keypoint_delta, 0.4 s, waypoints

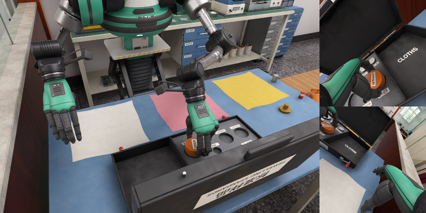R -251 418 453, 1 100 0, 41 0 -91, 96, tips 15 -12 123, 21 106 124, 4 106 125, -13 107 122, -28 104 102. L 113 480 431, 0 100 -1, -35 1 94, 52, tips 16 -12 124, 24 -79 125, 7 -79 125, -10 -43 56, -22 -42 51. Base. Camera 546, 0 61 79, 100 -1 0

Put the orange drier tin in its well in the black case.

Rt500500500 L500508500505501486495501513t501486499i499507499m500507498r500500500l500500500 B500500500
